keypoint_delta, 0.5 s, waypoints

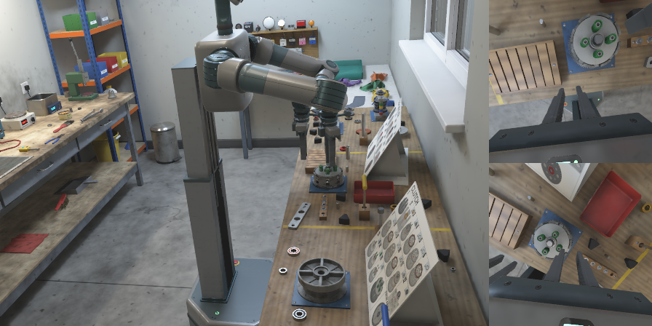R 284 815 1808, 1 100 0, 20 -1 -98, 30. L 190 845 1972, 0 100 -1, -20 -1 -98, 29. Base. Camera 953, -4 40 92, 100 10 0

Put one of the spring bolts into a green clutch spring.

R461557419478501481521500517 L500500499500500500500500500 B500500500
